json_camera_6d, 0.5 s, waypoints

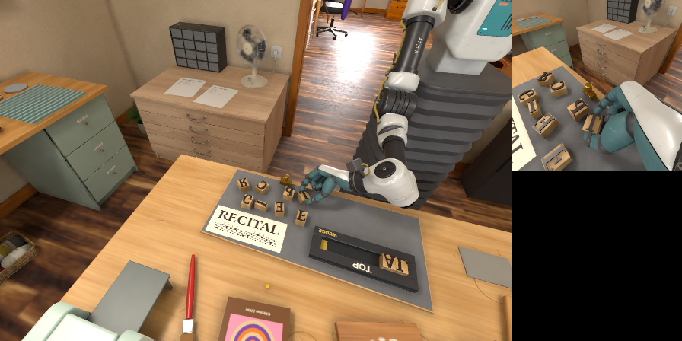R 145 67 682, -63 65 43, -24 -69 69, 19, tips 15 23 124, 15 71 125, 7 43 74, -10 41 66, -22 39 59. Base. Camera 559, 2 -71 -70
{"arm": {"position": [0.145, 0.067, 0.682], "rotation": [-0.741, -0.329, -0.586, -0.237, -0.687, 0.686], "gripper": 0.019, "thumb": [0.015, 0.023, 0.124], "index": [0.015, 0.071, 0.125], "middle": [0.007, 0.043, 0.074], "ring": [-0.010, 0.041, 0.066], "little": [-0.022, 0.039, 0.059]}, "base": [0.000, 0.000, 0.000]}

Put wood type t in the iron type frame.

{"arm": {"position": [0.145, 0.062, 0.677], "rotation": [-0.741, -0.329, -0.586, -0.237, -0.687, 0.686], "gripper": 0.002, "thumb": [0.016, 0.040, 0.120], "index": [0.016, 0.053, 0.122], "middle": [0.006, 0.043, 0.070], "ring": [-0.010, 0.041, 0.062], "little": [-0.020, 0.039, 0.055]}, "base": [0.000, 0.000, 0.000]}
